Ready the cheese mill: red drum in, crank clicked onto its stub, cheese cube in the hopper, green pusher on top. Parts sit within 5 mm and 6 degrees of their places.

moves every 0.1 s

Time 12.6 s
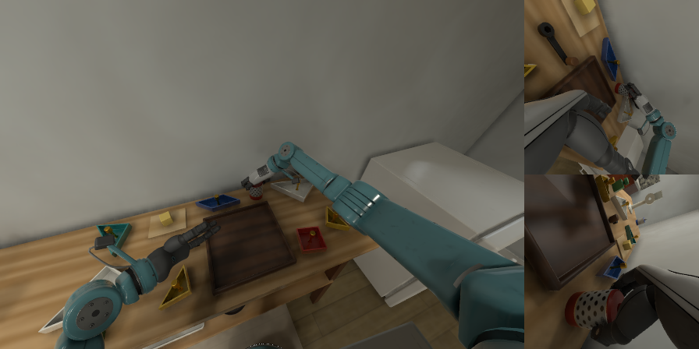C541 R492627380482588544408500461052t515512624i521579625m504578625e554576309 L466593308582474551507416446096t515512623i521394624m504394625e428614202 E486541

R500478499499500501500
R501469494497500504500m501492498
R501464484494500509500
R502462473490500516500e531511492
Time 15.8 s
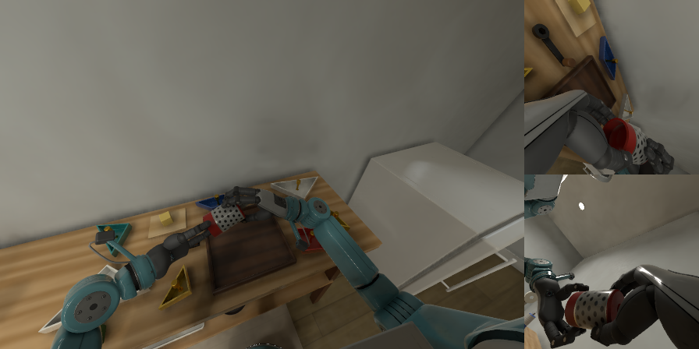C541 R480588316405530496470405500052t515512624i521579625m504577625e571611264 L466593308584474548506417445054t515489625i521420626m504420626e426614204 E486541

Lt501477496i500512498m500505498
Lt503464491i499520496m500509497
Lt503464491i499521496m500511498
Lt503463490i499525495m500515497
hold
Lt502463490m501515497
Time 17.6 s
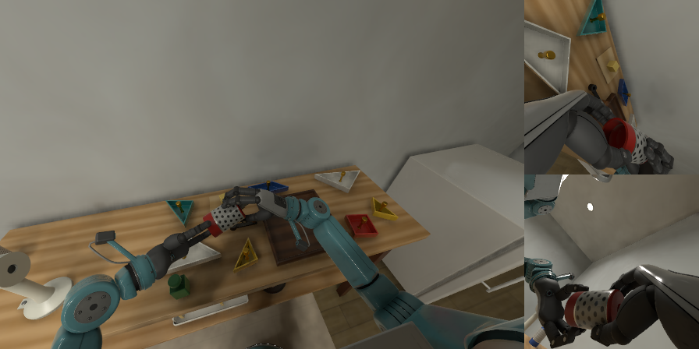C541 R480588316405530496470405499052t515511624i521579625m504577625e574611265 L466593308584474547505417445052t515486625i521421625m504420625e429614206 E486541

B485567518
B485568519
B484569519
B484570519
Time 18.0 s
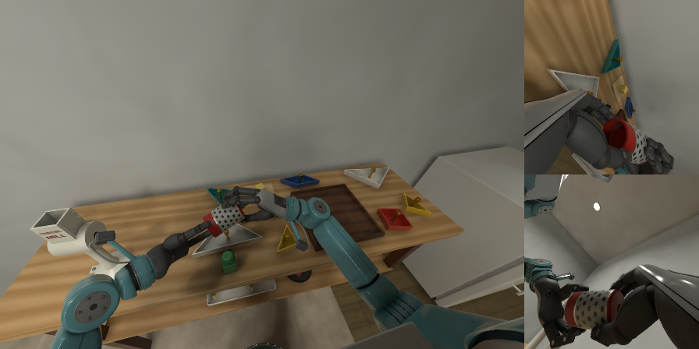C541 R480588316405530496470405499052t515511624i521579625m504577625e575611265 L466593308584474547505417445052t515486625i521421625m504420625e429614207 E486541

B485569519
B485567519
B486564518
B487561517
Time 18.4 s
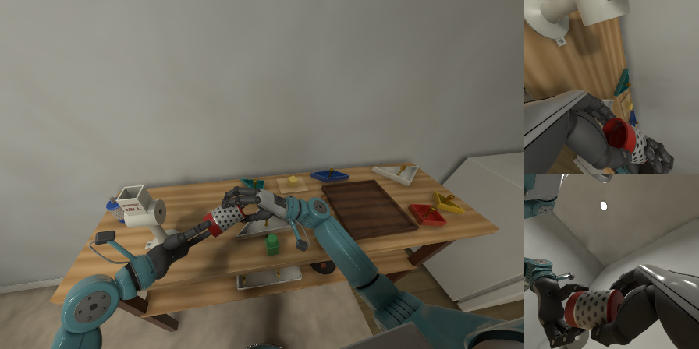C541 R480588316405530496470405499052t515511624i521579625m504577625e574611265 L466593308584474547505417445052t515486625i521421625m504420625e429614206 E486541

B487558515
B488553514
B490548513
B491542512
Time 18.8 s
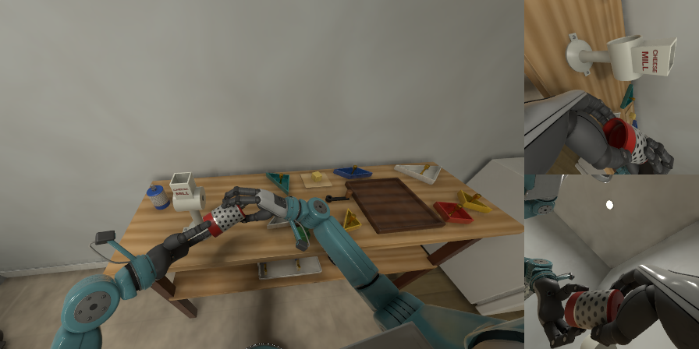C541 R480588316405530496470405499052t515511624i521579625m504577625e574611265 L466593308584474547505417445052t515486625i521421625m504420625e428614206 E486541

B492535510
B494528508
B496522506
R501500501 B497514504
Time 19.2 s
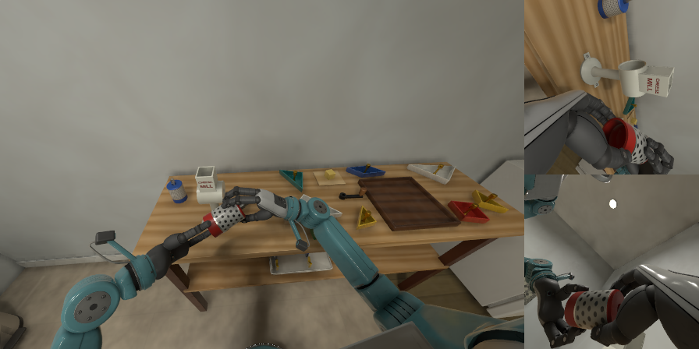C541 R480588316405530496470405499052t515511624i521579625m504577625e572611264 L466593308584474547505417445052t515486625i521421625m504420625e427614205 E486541

B499507501
hold
hold
hold
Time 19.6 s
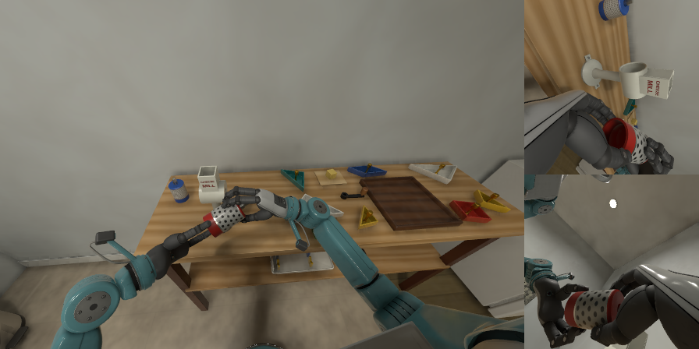C541 R480588316405530496470405499052t515511624i521579625m504577625e571611264 L466593308584474547506417445052t515486625i521421625m504420625e425614204 E486541

hold
Rt503522497i499485498
Rt501510499i500493499m500497499
Rt500499500i500501500m500501500
Rt500499500
Rt500499500i500502500m500502500
Rt500499500i500502500m500503500
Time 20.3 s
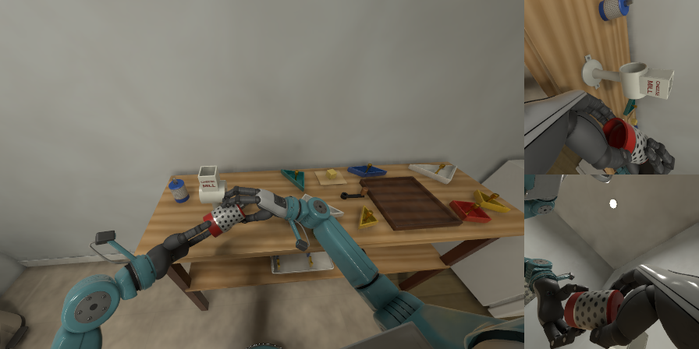C541 R480588316405530496470405499057t515508624i521581625m504579625e571611264 L466593308584474547506417445051t515486625i521421625m504419625e426614204 E486541

Rt500497500i500504500m500504500
Rt501492500i500509500m500511500
Rt501490500i500511500m500513500
Rt500494500
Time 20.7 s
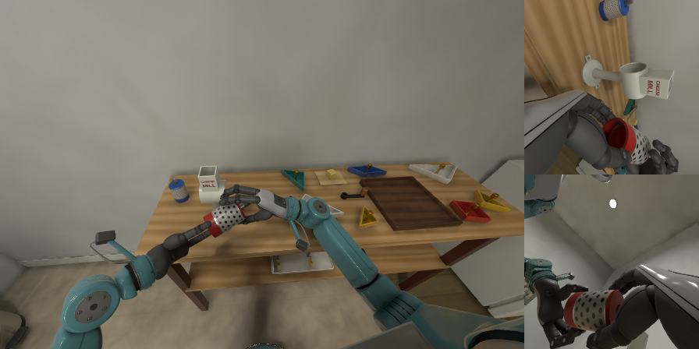C541 R480588316405530496470405500076t515500625i521591626m504591625e571611264 L466593308584474547506417445051t515486625i521421625m504419625e426614204 E486541

Rt500498500
Rt500501500
hold
R502500501 L498500499
R506498503 L496501498
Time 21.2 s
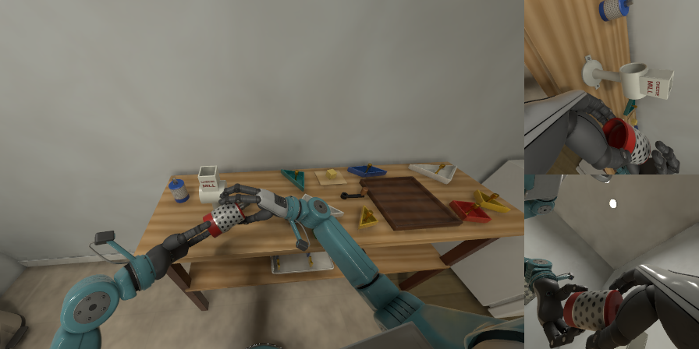C541 R481588316405530496470405500079t515500624i521593625m504594625e571611264 L466593308584474548506417445051t515486625i521421625m504419625e425614204 E486541

R513496508 L491502496
R520494512 L485503494
R525493515500500499500 L477500496503502502500
R528493517499500498500 L469496500505503504500
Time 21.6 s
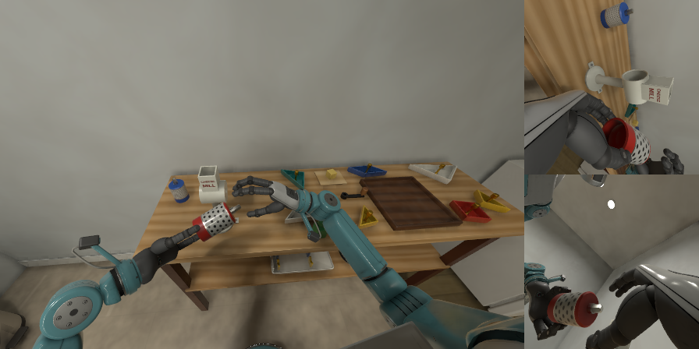C541 R489586321405531496469405500079t515500624i521593625m504594625e575610266 L459593306585475545506418443051t515486625i521421625m504419625e421612202 E486541

R534499521496502492500 L462493506507504506500
R541507524493503484500 L459492509508505507500
R546513527490505477500e549472515 L458491512510506507500
R549517529487508473500e552465515 L458491513510507508500
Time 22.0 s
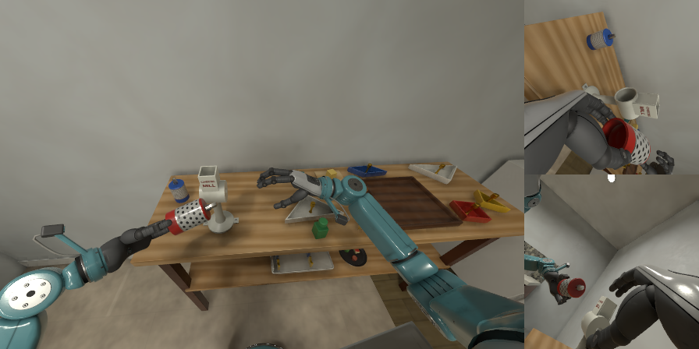C541 R505589330413549496451413509079t515500624i521593625m504594625e589602272 L444590309590478537509425434051t515486625i521421625m504419625e408608206 E486541

R551520530485512472500e549462511 L458492515510506508500t504463490m501514497
R551521530485515473500e543461508 L458493517511506508500
R550521530485517474500 L460496519511507509500
R550521530485520475500 L461499522511507510500
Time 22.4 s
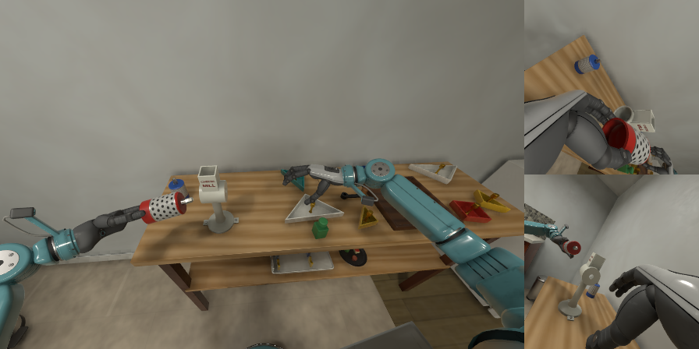C541 R529600344441581497426447542079t515500624i521593625m504594625e607586276 L425588317596486523510439421052t515486625i522421625m505419625e399603216 E486541

R549521530485523477500 L465502525511507509500
R548521529486525479500 L470506527511506509500
R548521528487527481500 L477510529511506508500
R548521528489528482500 L483514531509505508500
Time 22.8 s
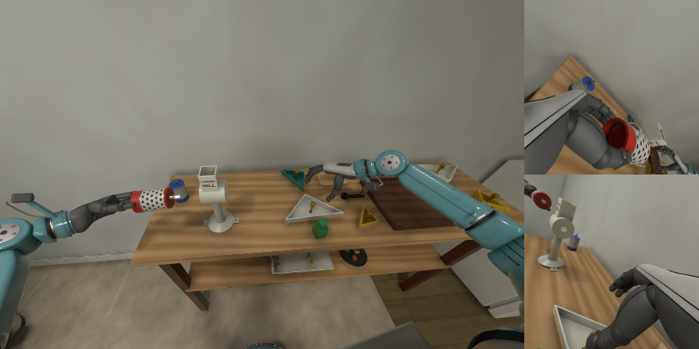C541 R550609356466594496437480575079t515500624i521593625m504594625e615574277 L413591328599494513509454412052t515486625i522421625m505419625e395598231 E486541

R547520527491530483500 L490518532508504507500
R546521527492531484500 L496521531506504506500
R545521527494532486500 L503520527504503504500
R545521527496533487500 L508517522503501503500
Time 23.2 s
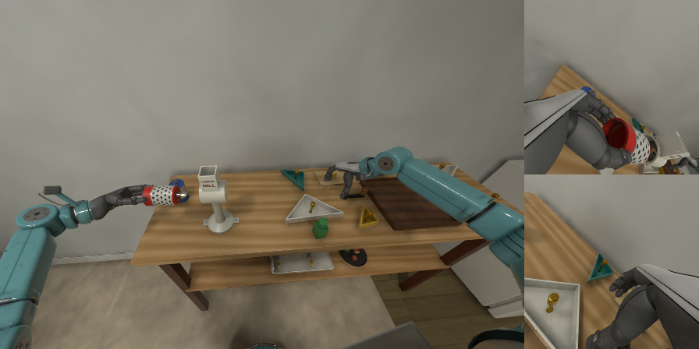C541 R571618368485599497474499596079t515500624i521593625m504594625e615570280 L413599339600501507507462408052t515486625i522421625m505419625e397592247 E486541

R543520525498533488500 L513512515
R541519524500532489500 L515505508
R532516518501525491500 L513502503
R520511512501516494500 L509501500500500500500
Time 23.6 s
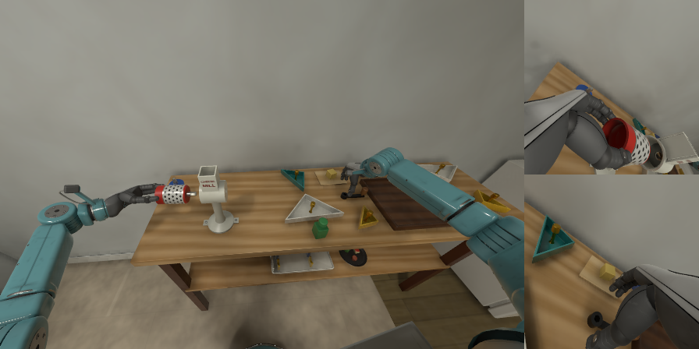C541 R586624376497600499511501599079t515500624i521593625m504594625e611574284 L417601342600502507507463407052t515486625i522421625m505419625e401592250 E486541

R509506506501508497500 L504500500
R502503502500503498500 Lt505463490m500514497
R500501500500501499500
hold
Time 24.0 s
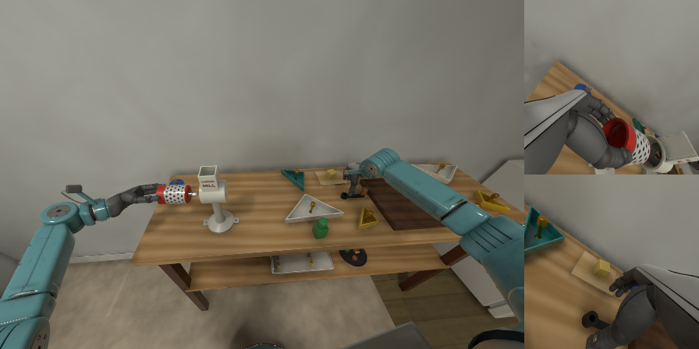C541 R588626378500600500519500598079t515500624i521593625m504594625e609575285 L419601343600502507507463407051t516486625i521421625m504420625e401593250 E486541

hold
R500502499t500504500i500496500m501496500 L503500500
R500506499t500509500i500491500m501491500 L506500500500500499500
R500512500t500512500i500488500m500488500 L512500500
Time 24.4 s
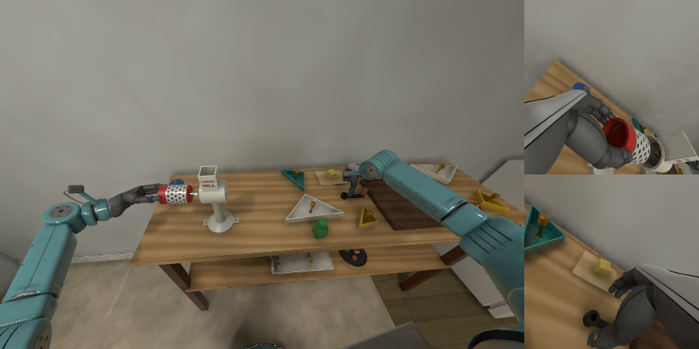C541 R588627377500600500518500598067t515505624i521587625m504588625e609576285 L420601343600501507507463407051t517486625i521421625m504420625e402593250 E486541

R500516500t500511500i500488500m500488500 L516500501499500498500
R500519500t500502500i500499500m500499500 L519500501499500498500
R501519500t500510499i500494499m500497499 L518500501500500498500
R500518500t500502500i500498500m500497500 L517500501
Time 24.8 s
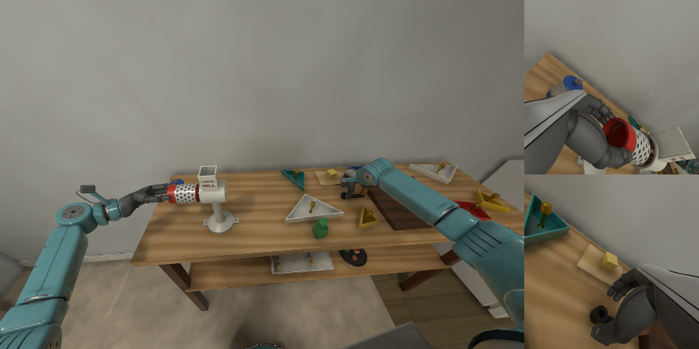C541 R588635378500600500518500598050t515515624i521579625m504581625e607578284 L428601343600499507506462408051t517486625i521421625m504420625e405596249 E486541

R500516500t500504500i500497500 L516500501
R500514500t500507500i500495500m500497500 L518500501t502463490
R500511500t500501500i500499500m500499500 L519500502
R500507500t500499500i500501500 L521500502
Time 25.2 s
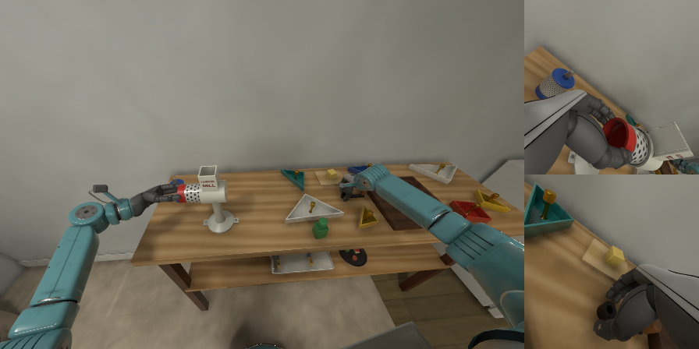C541 R588640378500600500518500598041t515520624i521575625m504577625e605581284 L434601344600499507506462408051t516486625i521421625m504420625e408599248 E486541

R500504500 L521500501
L521500501
L520500502
L516500502
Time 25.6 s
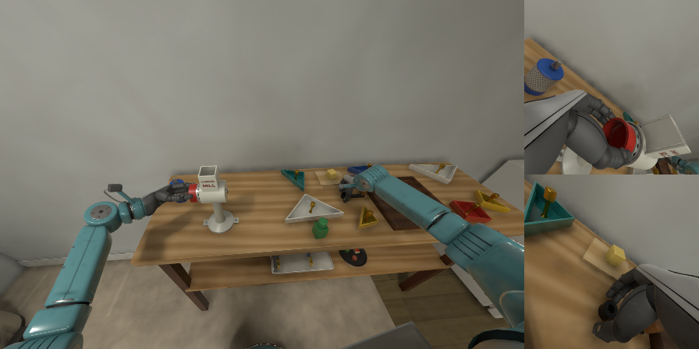C541 R588641378500600500518500598045t515517624i521577625m504577625e605581284 L444601344600499507506462408051t516486625i521421625m504420625e411601247 E486541

L513500501
L508500500
L505500500
hold
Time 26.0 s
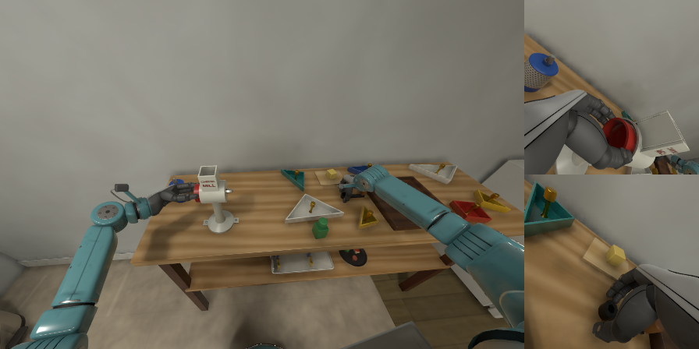C541 R588641377500600500518500598046t515517624i521577625m504577625e605581284 L447601345600499507506462408051t516486625i521421625m504420625e413602247 E486541

hold
Rt500503500i500497500m500497500
Rt500508500i500492500m500492500
Rt500512500i500488500m500488500
Rt500511500i500488500m500488500
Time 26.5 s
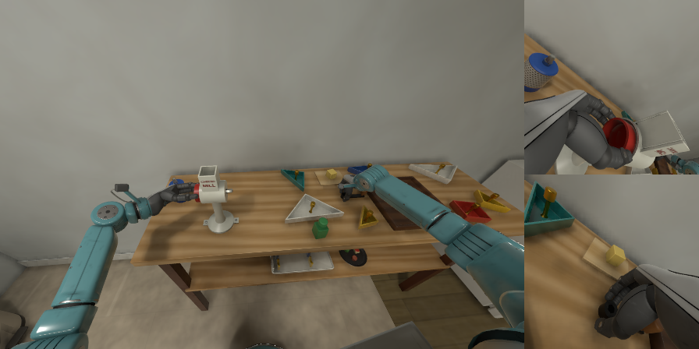C541 R588641378500600500518500598028t515525624i521568625m504568625e605581284 L447601345600499507506462408051t516486625i521421625m504420625e413602247 E486541

Rt500511500i500488500m500488500
Rt500510500i500495500m500495500
Rt500501499i500499499m500499499
Rt501509497i499495498m500497498
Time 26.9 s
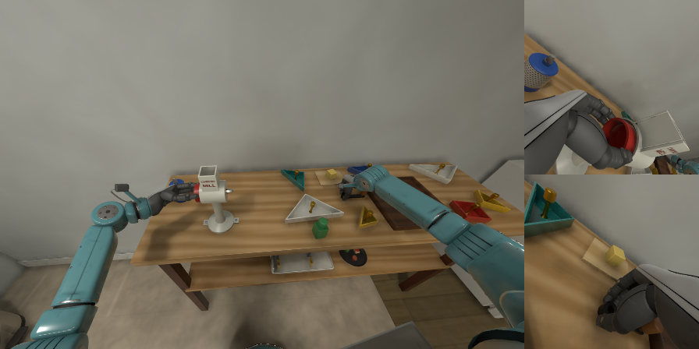C541 R588641378500600500518500598020t515528625i521563625m504564626e605581284 L447601345600499507506462408051t516486625i521421625m504420625e413602247 E486541

Rt501517494i499489496m500493497
Rt502524492i499485495m500491497
Rt502522492m501491496
R500496500t501516495i499490497m501493497
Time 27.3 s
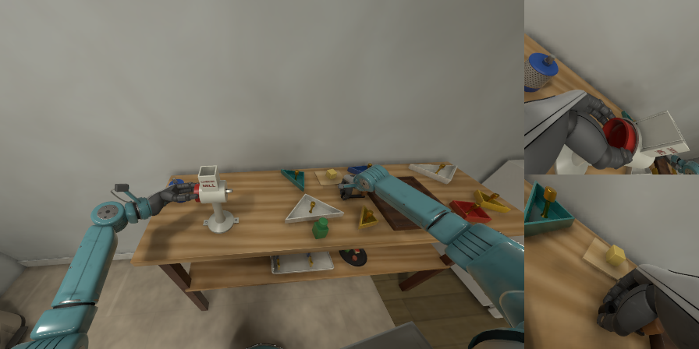C541 R588641377500600500518500598017t515530624i521561625m504563625e605581284 L447601345600499507506462408051t516486625i521421625m504420625e413602247 E486541

R499491500
R497480499500499502500
R492470497501497505500 Lt501463490m501514497
R480461493502494511500
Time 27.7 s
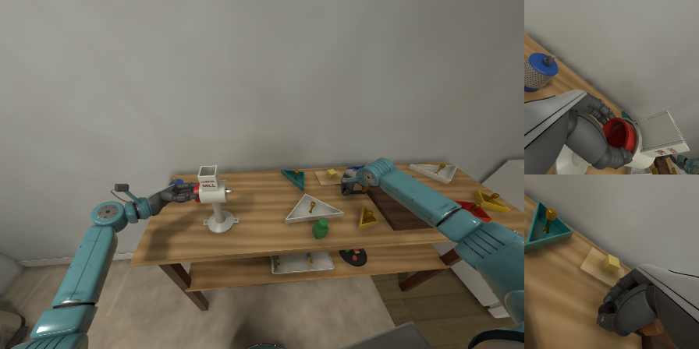C541 R585631377495600501515500599017t515530624i521561625m504563625e608578284 L447601345600499507506462408051t515486625i521421625m504420625e413602247 E486541

R468457489503491516500
R459459487503488521500t501517495
R453463485502487525500t501519494i500488496m500491497e512490491
R448467484501488528500t501521492i500487495
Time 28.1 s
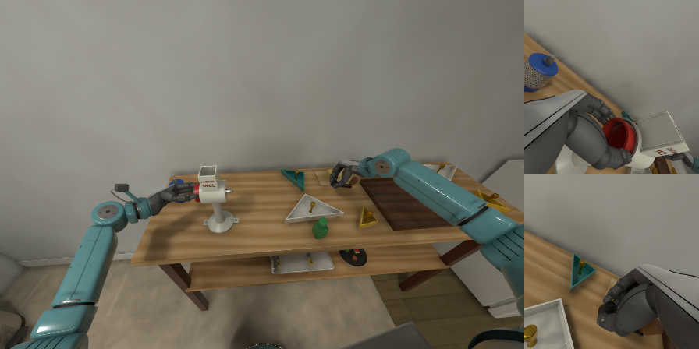C541 R570617372470595502502498600017t515530624i521561625m504563625e614574280 L447601345600499507506462408052t515486625i522421625m505419625e413602247 E486541

R446470484501490529500t501523492i499486495m500490496
R444475483499491530500m501490496
R444478483498492530500t501522492 Lt503464490i498523495
R442481483496494530500
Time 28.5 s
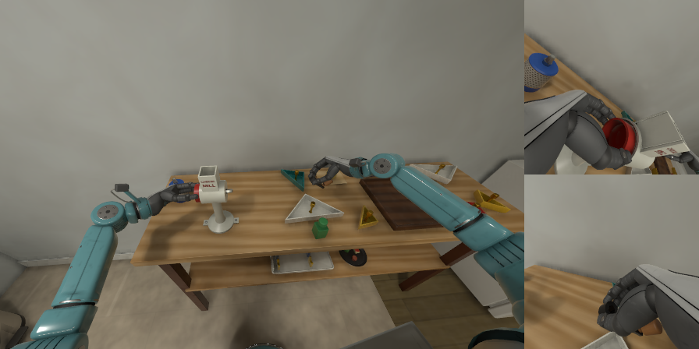C541 R542604364430571494488497599017t515530624i521561625m504563626e612578278 L447601345600499507506462408052t515486625i521421625m505419625e413602247 E486541

R442484483494497530500
R440487483492499529500t501515495i500491497m500492497
R439490482491501528500
R438495481489503527500
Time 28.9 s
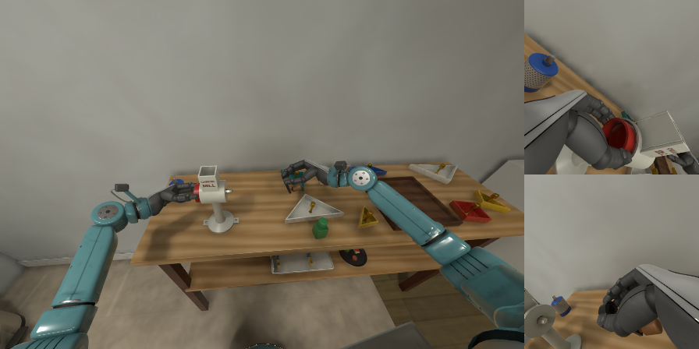C541 R516597356408536487488504599017t515530624i522561625m503563626e603590277 L447601345600499507506462408052t515486624i521421625m504419625e413602247 E486541

R438500481487504526500
R440507481486505523500
R443513483486506519500
R452514487489505512500
